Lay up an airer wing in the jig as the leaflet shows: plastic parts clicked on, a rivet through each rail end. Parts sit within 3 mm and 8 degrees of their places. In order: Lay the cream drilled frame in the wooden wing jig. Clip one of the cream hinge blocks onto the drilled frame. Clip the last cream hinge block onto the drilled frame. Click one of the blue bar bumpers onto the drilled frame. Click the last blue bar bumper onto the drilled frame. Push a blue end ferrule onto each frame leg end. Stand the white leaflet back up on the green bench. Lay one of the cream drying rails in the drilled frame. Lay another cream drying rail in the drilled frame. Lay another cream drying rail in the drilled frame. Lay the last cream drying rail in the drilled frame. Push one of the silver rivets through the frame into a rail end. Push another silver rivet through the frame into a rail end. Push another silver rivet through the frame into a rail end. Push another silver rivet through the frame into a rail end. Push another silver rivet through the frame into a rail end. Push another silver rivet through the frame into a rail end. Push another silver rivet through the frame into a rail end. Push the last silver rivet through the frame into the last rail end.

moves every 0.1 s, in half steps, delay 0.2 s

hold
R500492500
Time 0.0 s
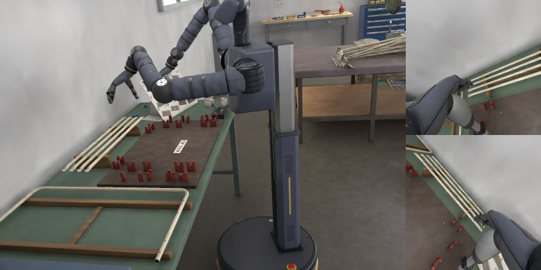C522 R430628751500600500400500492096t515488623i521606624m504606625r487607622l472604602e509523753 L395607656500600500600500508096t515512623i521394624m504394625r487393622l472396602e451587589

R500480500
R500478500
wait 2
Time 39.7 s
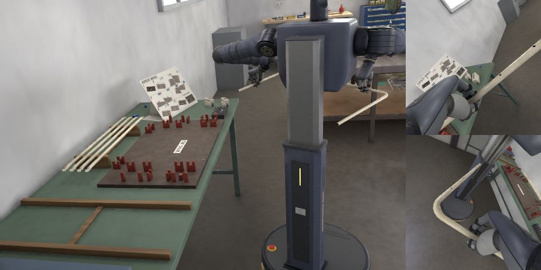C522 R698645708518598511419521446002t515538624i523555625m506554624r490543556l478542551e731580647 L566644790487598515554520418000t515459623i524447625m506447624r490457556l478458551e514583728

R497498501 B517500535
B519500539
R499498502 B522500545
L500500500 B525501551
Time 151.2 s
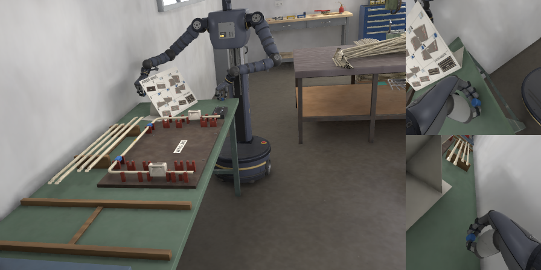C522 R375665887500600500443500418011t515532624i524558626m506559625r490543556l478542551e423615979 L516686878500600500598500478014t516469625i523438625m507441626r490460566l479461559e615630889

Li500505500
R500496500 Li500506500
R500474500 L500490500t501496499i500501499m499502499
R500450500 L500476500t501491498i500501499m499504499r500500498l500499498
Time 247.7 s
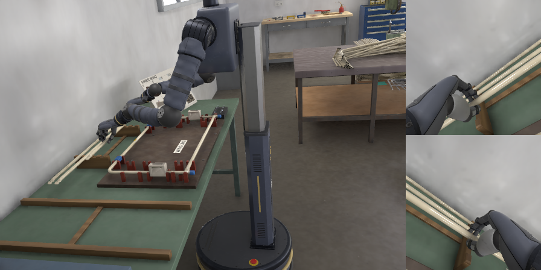C522 R383657735467594507408466521010t515535624i524559626m507560625r490542556l478541551e494613757 L366657657467594507592534479009t515466625i523442626m506442625r490457556l478458551e453612587

R619502475 L621502472e584500448
R619502475 L619502473e583492451
R621502474500500500500 L621502474e583488453
R623502474 L621502474e584482457
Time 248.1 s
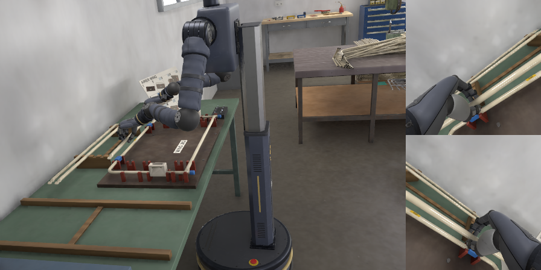C522 R409657729467594507408466521010t515535624i524559626m507560625r490542556l478541551e516615760 L392657651467594507592534479009t515466625i523442626m506442625r490457556l478458551e471613575

R621502474 L621502472e585476459
R621500474 L621502472e583470461
R619502473 L619502473e582466463
R619502473 L619500473e578460464
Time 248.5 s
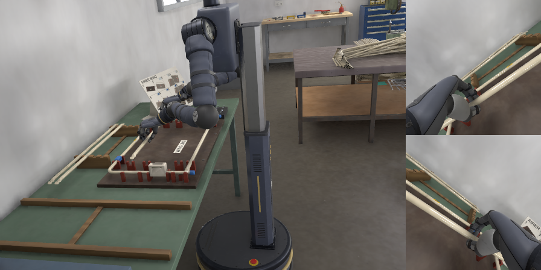C522 R435657724466594507408466521010t515535624i524560626m507560625r490542556l478541551e539611760 L418657646467594507592534479009t515466625i523442626m506442625r490457556l478458551e489609565

R619500475 L619500473e574454467
R617504475 L617504475e568454473
R609512475 L609512475e556456478
R584528481 L584528481e539472490
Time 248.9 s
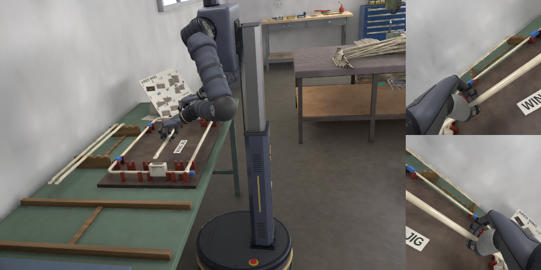C522 R464657717466594507408466521010t515535624i524560626m507560625r490542556l478541551e564598758 L446657639467594507592534479009t515466625i523442626m506442625r490457556l478458551e509598556

R545546491 L545546491500500500500
R514548497 L514548497
R500536500 L500536500
R498520500 L500520500
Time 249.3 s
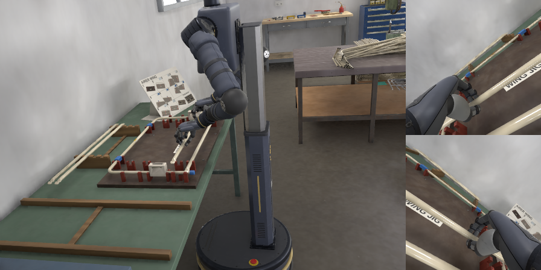C522 R476664715466594507408465521010t515535624i524560626m507560625r490542556l478541551e570593756 L458664637466594507592535479009t515466625i523442626m506442625r490457556l478458551e515595555

hold
hold
hold
hold
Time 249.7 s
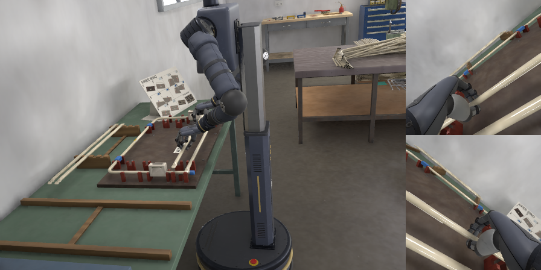C522 R475667715466594507408466521010t515535624i524559626m507560625r490542556l478541551e569595754 L458668637466594507592534479009t515466625i523442626m506442625r490457556l478458551e515596557

R503508503 L497508503
R503514505t501511497i499494498m499494498r500501500l500501500 L498516507
R503516505 L499520506
R500514502 L500518502
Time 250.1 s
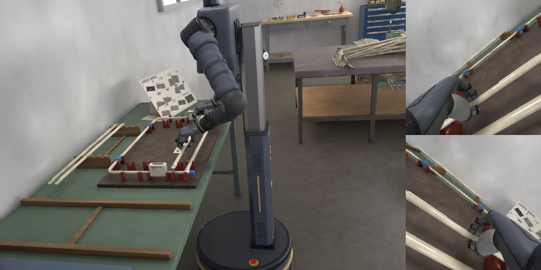C522 R476669715467594507408466521010t515535624i524560626m507560625r490542556l478541551e569595754 L458669637467594507592534479009t515466625i523442626m506442625r490457556l478458551e515596557

R499510496 L501510496
R498504492 L498504492
R499504494 L498502492
R500510498 L500504498
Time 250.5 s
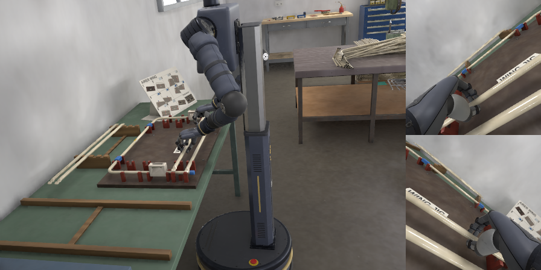C522 R476671715467594507408466521010t515535625i524559625m506560625r490543556l478542551e568596753 L458672637467594507592534479009t515466625i523442626m506442625r490457556l478458551e515598558

R500512502 L500508500
R500510502 L500510502
R500506502
R500504500 L500502500
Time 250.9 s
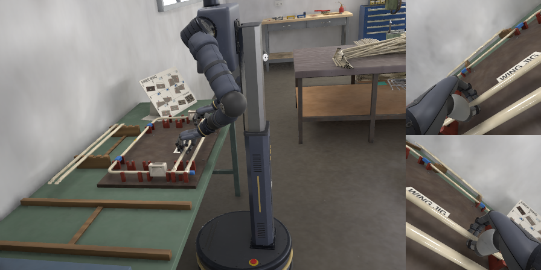C522 R476673715467594507408466521010t515535625i524559625m506560625r490543556l478542551e568597752 L458673637467594507592534479009t515466625i523442626m506442625r490457556l478458551e515598559

hold
hold
L500500500
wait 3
R502502501
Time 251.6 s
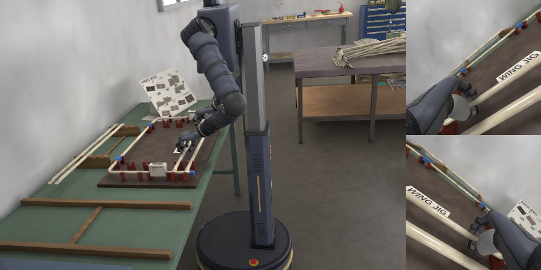C522 R476674715467594507408466521010t515535625i524559625m506560625r490543556l478542551e568597752 L458674637467594507592534479009t515466625i523442626m506442625r490457556l478458551e515598559

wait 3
Rt500505499i500497499m500497499 Lt500494498i500503499m500502499
Rt500499500i500499500m500499500 Lt499500500i500501500m500501500
Rt500498500i500501500m500501500 Lt500502500i500498500m500498500
Rt500497500i500503500m500503500 Lt500502500i499497500m500497500
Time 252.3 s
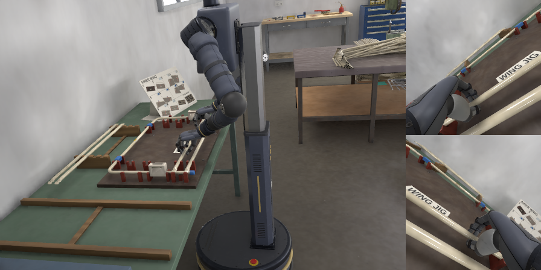C522 R476674715467594507408466521010t515535625i524560626m506560625r490543556l478542551e568597752 L458674637467594507592534479010t515467625i524442626m506442625r490457556l478458551e515598559

Rt500496500i500504500m500504500 Lt500503500i499496500m500496500
Rt500492500i500508500m500508500r500499502l500499501 Lt500507500i500491500m500492500r500501502l500501501
Rt500488500i500511500m500511500r500498504l501498505 Lt500511500i501487500m500488500r500503503l501503503
Rr500499503l500499503 Lr500502506l500501504
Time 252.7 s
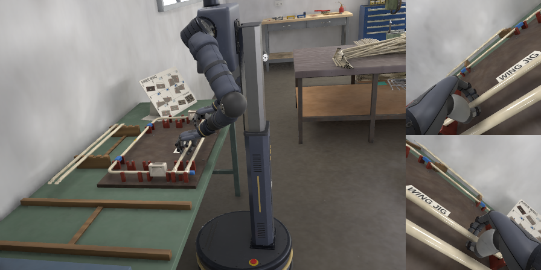C522 R476674715467594507408466521017t515531625i524563626m506564625r490543556l478542551e568597752 L458674637467594507592534479017t515470625i523438626m506438625r490458556l478458551e515598559

Rr500499506l501499505 Li500494499r500501504l500501503
Rl501499504 Lt500501499r500500503l501501506
Rr500499505 Lr500500502
Rr500500502 Lr500500502
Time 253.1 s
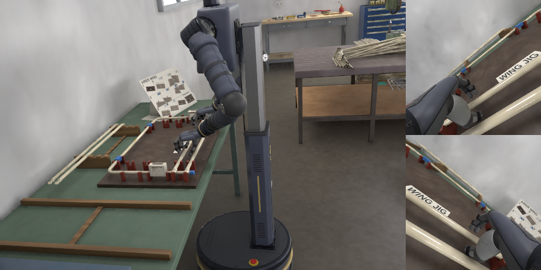C522 R476674715467594507408466521037t515521625i524573626m506573625r490541562l478540556e568597752 L458674637467594507592534479038t515480625i523427625m506427625r490460561l478460555e515598559

Rr500500502l500500501 Lr500500502
Rl500500501 Lr500500502l500500501
R504494499t499498499 L502494500r500500502
R508482498 L506484499
R507460496 L510464498
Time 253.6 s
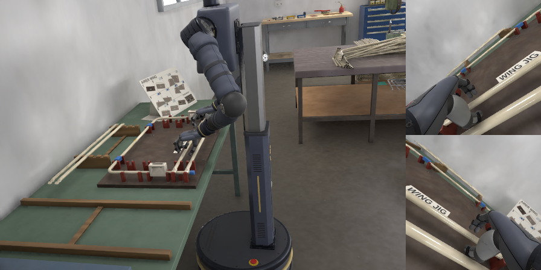C522 R476674715467594507408466521037t515521624i524573626m506574625r490540566l478539559e568597752 L458673637467594507592534479038t515479624i523427625m506427625r490460565l479461560e515598559

R503434497t500498500 L511440495
R471434501t500500501 L482438494e487480474
R418458508e462534505 L433456496e461500483
R378480514e430564501 L390476496e443518494
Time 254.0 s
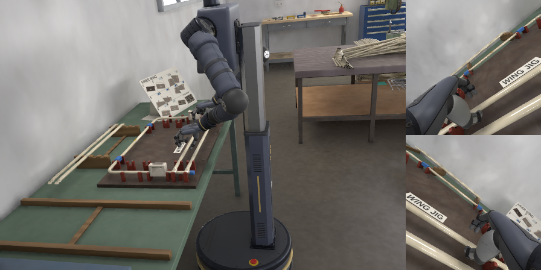C522 R477664714467594507408466521039t515519624i524573626m506574625r490540566l478539559e571593754 L460664636467594507592534479038t515479624i523427625m506427625r490460566l479461560e516595556

R364488515e413570499 L374488498e434524500
R366490515e403566497 L372490499e427526504
R369490514e395558499 L378490497e423522507
R371490513e390550498 L380490499e422518509
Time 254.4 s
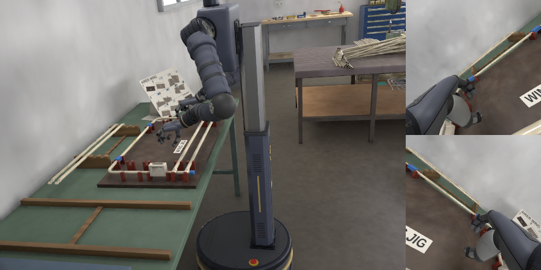C522 R452660717467594507408466521039t515520625i524573626m506574625r490540566l478539559e558604754 L437660636467594507592534479038t515479624i523427625m506427625r490460566l479461560e505597554

R369490514e387540495 L378492499e420516511
R368492516e386532495 L376492498e419512514
R368492514e385522493 L376492498e420508518
R369490514e384514489 L376492498e420506520
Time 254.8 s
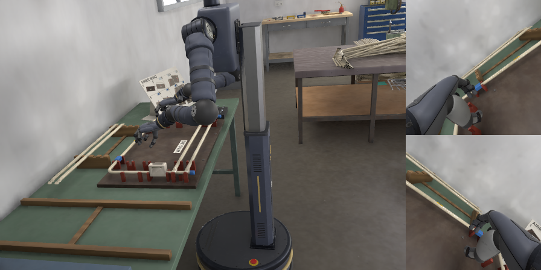C522 R424658720467594507408466521039t515520625i524573626m506574625r490540566l478539559e535615754 L411658635467594507592534479038t515479624i523427625m506427625r490460566l479461560e488602556

R371488513e386506487 L378490497e421504524
R372490515e385496485 L378490497e422500527
R370490516e385488483 L378490499e421496532
R370494516e388480478 L378492499e422494536
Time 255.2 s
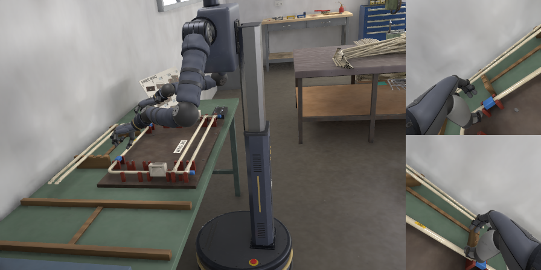C522 R396656723467594507408466521039t515520625i524573626m506574625r490540566l479539559e510618752 L384656635467594507592534479038t515479624i523427625m506427625r490460566l479461560e471603560

R371498513e388472472 L378492497e423490540
R388514513e402470469 L380494497e424488543
R412540511 L382500498e426486551
R444552508 L399518500e436492557
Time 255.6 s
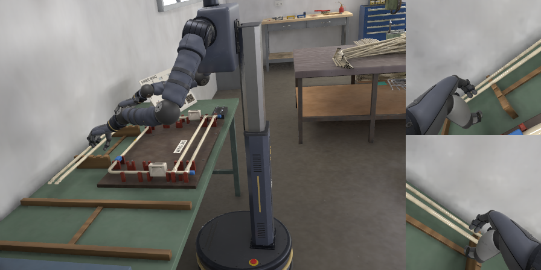C522 R368655726467594507408466521039t515520625i524573626m506574625r490540566l478539559e485614747 L358655634467594507592534479038t515479624i523427625m506427625r490460566l479461560e454602568

R472544505 L425540504
R493528504 L454550505
R500512502 L478540503
L494526501
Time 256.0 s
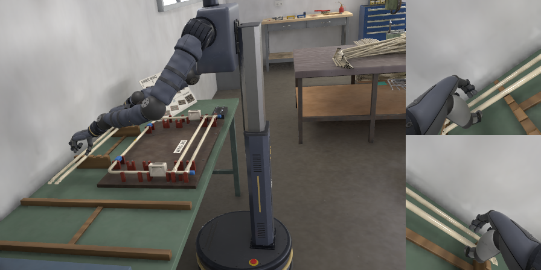C522 R357664728467594507408466521039t515520625i524573626m506574625r490540566l478539559e472609740 L338660635467594508592534479038t515479624i523426625m506427625r490460566l479461560e440600580

hold
hold
hold
L500500500
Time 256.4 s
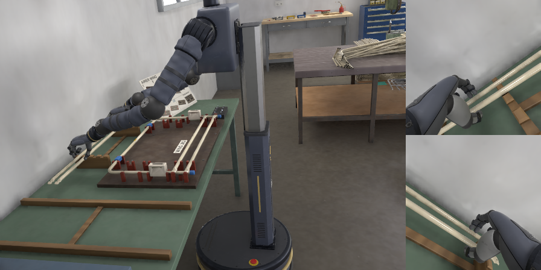C522 R357665728467594507408466521039t515520625i524573626m506574625r490540566l478539559e471609739 L336664635467594508592534479038t515479624i523426625m506427625r490460566l479461560e438601585

hold
R500504500t500506500i499494500m500495500 L498504500t500496500i501504500m500505500
R496510501 L496510501
R492520502t500506500i500494500m500495500 L492520502i500504500m500505500
R489528505t500506500i500494500m500495500 L490528502t500497501i500504501m500505500
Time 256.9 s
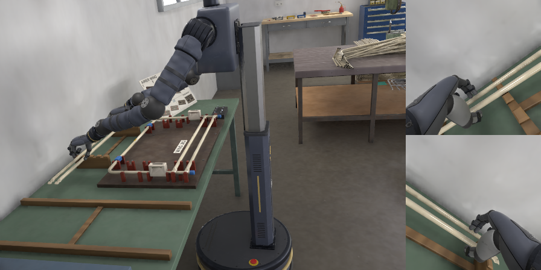C522 R357666728467594507408466521033t515523625i524570626m506571625r490540566l478539559e471609739 L336665635467594507592534479034t515478624i524428625m506429625r490460566l479461560e438601586

R490530502t500505500i500494500m500495500 L490530502t500497501i500504501m500505500
R492524502t500505500i500494500m500495500 L490524502t500496500i500505500m500505500
R496514501t500505500i500494500m500495500 L494514501t500494500i500507500m500505500
Rt500506500i500494500m500495500 Lt500494500i500507500m500505500
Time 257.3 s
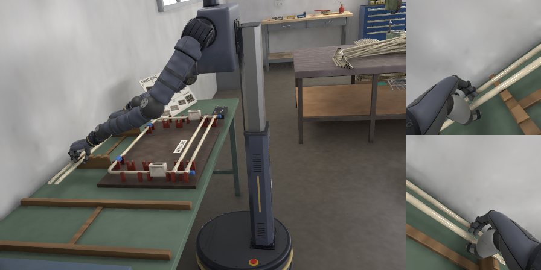C522 R355671728467594507408466521020t515530625i524563626m506565626r490540566l478539559e468608736 L334671636467594508592534479024t515474625i524433626m506436625r490460566l479461560e437602591

Rt500506500i500493500m500494500 L500500500i500506500m501505500
Rt500501499i500499499m500494499 Lt500495500i500507500m501505500
Rt500505498i499496498m500499499 L500500500t500499499i500507499m500501499
Rt501510497i499494498m500498498r500500499l500500499 Lt500496499i499503499m500502499
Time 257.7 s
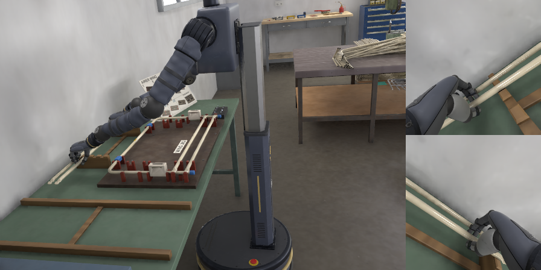C522 R354672728467594507408466521012t515533626i524559627m506559626r490540566l478539559e467607734 L333672636467594507592534479013t515469625i524441626m506441626r490460566l479461560e436603593

Rt501515496i499493498m500497498r500500497l501500497 Lt501491497i499503498m499504498r500500499l500499498
R500500500t501515496i498492498m500495498 Lt501486496i498504498m500505498r500500497l501500497
Rr500500497 Lt501486496i499506498m499505498l501500497
Ri498491497r500500497l501501498 Lm500506498r500500497l501500497
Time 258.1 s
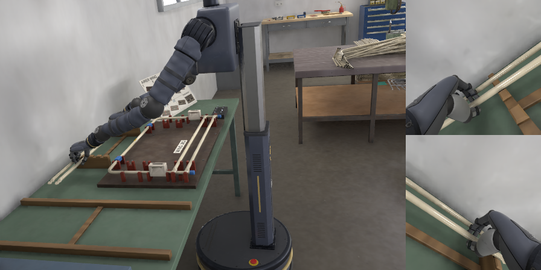C522 R354672728467594507408466521010t515534625i525558626m506559625r490540564l479539558e467607734 L333672636467594507592534479011t515468624i524443626m506442625r490460565l479461559e436603593

Rl501501498 Lt501488497r500500497
Rr500500497l500500498 Lm500506497l500500498
Rl500500498 Lr500500497l500500498
R500498500r500501497l500500498
Lr500499497l500499498
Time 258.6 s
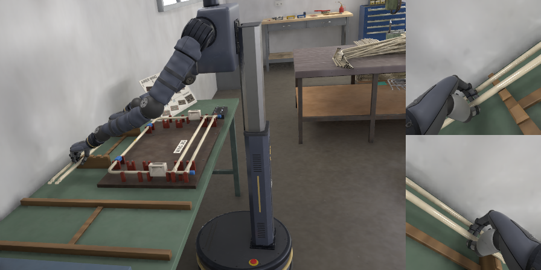C522 R354672728467594507408466521009t515535625i524558626m507559625r490540561l479540555e467607734 L333672636467594507592534479009t515467624i524443626m507442626r490460561l479461555e437603593

Rr500501498l500501498
hold
Lr499499499l500499499
R502498500r500501499l500501499 L500498500
R502490500 L500490500
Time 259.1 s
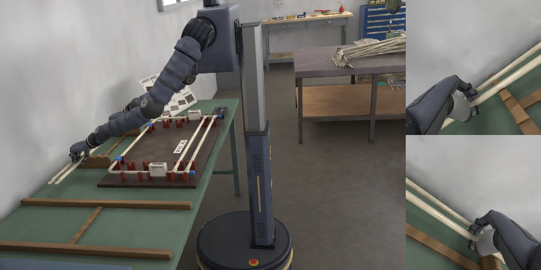C522 R354672728467594507408466521009t515534625i524558626m507559625r490541557l479541552e467607734 L333672636467594507592534479009t515467624i524443626m507442625r490459558l479460552e436603593

R504480501 L504480501r500499499l500499499
R515462502 L517462502
R532450504 L536450504
R570460507 L569458506e542506436
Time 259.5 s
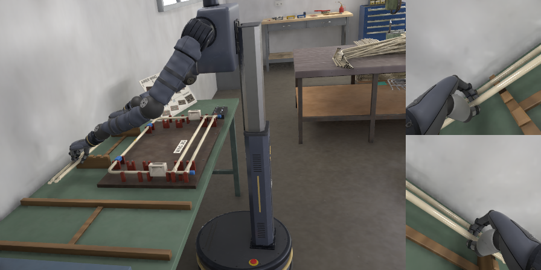C522 R355669729467594507408466521009t515534625i524558626m507559625r490542556l478542551e468608736 L334669636467594507592534479009t515467624i524443626m507442625r490458557l478458551e437602592

R601480510 L601480510e563516439
R618494512 L619494514
R621496513e611520549 L623496513
R621500513e610512547 L623500513
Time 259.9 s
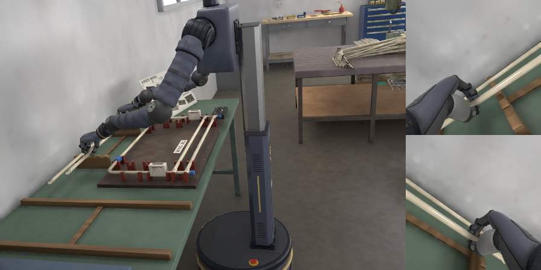C522 R371662730467594507408466521009t515534625i524558626m507559625r490542556l478542551e483614745 L350662637467594507592534479009t515467624i524443626m507442625r490458556l478458551e446604579

R621502513e611504541 L621502513
R621502513e611496534 L621502513
R621502513e611488530 L621500513
R621502513e610480527 L623502513
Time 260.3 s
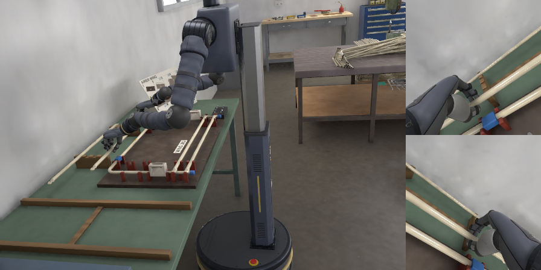C522 R400662733467594507408466521009t515534625i524558626m507559625r490542556l478542551e513616756 L379662640466594507592534479009t515467624i524443626m507442625r490458556l478458551e467609570

R620502512e611472524 L621502513
R620500512e608464521 L621502513
R616504512 L616504512
R599514510 L601512510e569496497
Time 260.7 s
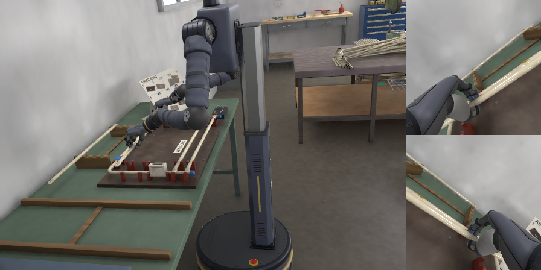C522 R422662735466594507408466521009t515534625i524558626m507559625r490542556l478542551e531613760 L401662643466594507592534479009t515467624i524443626m507442625r490458556l478458551e480609567

R576524508 L579522509e552498502
R542526504 L543526506
R515522502 L515524502
R500512500 L500514500
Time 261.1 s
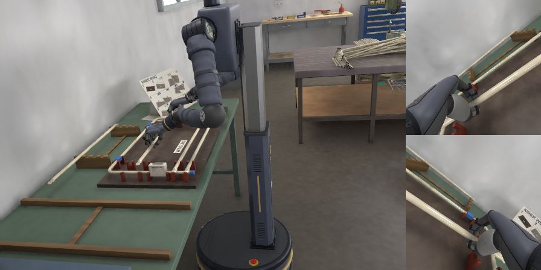C522 R442665738466594507408466521009t515534625i524558626m507559625r490542556l478542551e550605761 L421665645466594507592535479009t515467624i524443626m507443625r490458556l478458551e495609566

hold
Rt502513496r499501499
R502500500
hold
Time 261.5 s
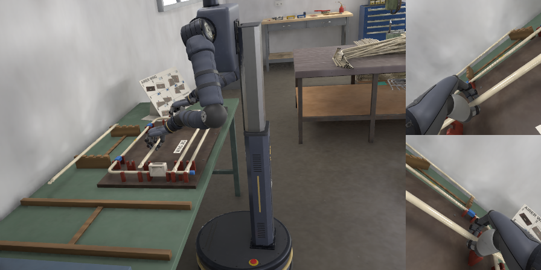C522 R442667738467594507408466521009t515535625i524558626m507559625r490542556l478542551e552605760 L422668645467594507592534479009t515467624i524443626m507443625r490458556l478458551e497609566

R499506502 L499506502
R499514506 L498516507
R499516504 L499520504
R500516502 L500518502
